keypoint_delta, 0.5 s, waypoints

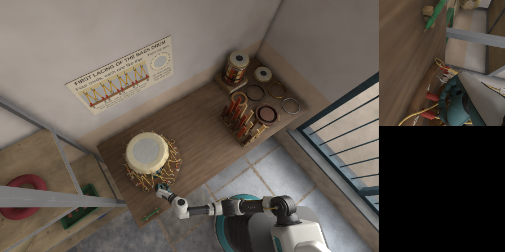R -141 1348 146, -15 50 85, -99 -2 -16, 0, tips 17 40 108, 20 51 108, 6 43 74, -10 40 66, -21 39 60. Base. Camera 1405, 3 92 38, 100 -3 0

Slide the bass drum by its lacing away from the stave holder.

R499503501504499501495499499t504521485i504482486m500500495r500500495l501501495 B500500500
